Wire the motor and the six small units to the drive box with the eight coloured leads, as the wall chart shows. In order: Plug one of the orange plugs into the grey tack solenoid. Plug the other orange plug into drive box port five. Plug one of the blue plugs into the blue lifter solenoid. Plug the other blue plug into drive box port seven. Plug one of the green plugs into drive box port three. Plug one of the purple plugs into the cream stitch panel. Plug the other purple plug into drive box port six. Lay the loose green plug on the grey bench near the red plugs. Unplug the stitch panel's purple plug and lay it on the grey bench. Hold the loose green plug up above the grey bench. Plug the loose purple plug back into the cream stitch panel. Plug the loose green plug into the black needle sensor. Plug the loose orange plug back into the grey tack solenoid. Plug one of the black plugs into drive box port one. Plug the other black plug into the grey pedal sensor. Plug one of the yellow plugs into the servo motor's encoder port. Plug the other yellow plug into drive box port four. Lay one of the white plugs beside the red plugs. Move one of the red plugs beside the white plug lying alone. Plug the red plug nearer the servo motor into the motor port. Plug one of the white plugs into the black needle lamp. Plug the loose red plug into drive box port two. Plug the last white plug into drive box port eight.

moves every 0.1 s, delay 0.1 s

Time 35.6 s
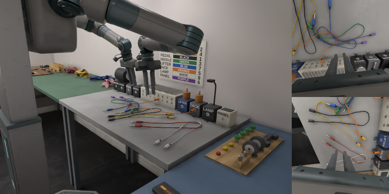C516 R502578527506597479596499527023e536508469 L473579607519597517432501573022e392478639

R450531558501553500500 L431473534
R451531558501553500500 L431473534500498501500
R452531558502552500500 L431473534
R456528552502547500500 L431472534500498501500e420479505
R462524545502541500500 L432472533
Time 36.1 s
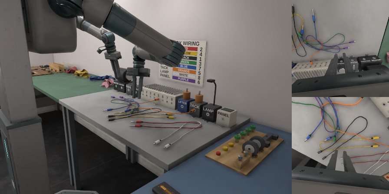C516 R484590549491597479592499460023e525520485 L448569620518597516430501572022e366471645

R472518534502532500500 L432472533500498501500
R481513523501523500500 L433473532
R490507513501513500500 L433473532500498501500
L434473533
L433472533
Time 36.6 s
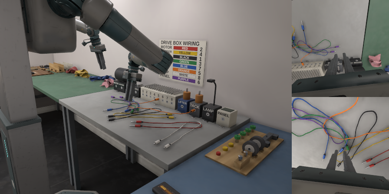C516 R472598563483597485566500425023e515529493 L420558634518597517429501570022e330465641

L434473532500499501500
L440475529500498501500
L448479525
L461484518
L473488513
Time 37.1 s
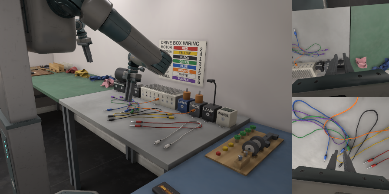C516 R472598563483598486565500424023e514529493 L394547647517597516428501569022e299467627

L484492507
hold
hold
hold
hold
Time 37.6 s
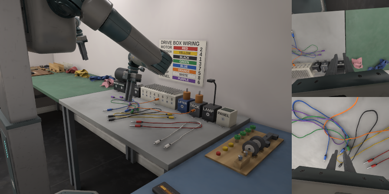C516 R472598563483598486565500424023e514529493 L387545651516597517427501569022e293468623

hold
hold
R500499498 L501499497
R501499498
L501499497
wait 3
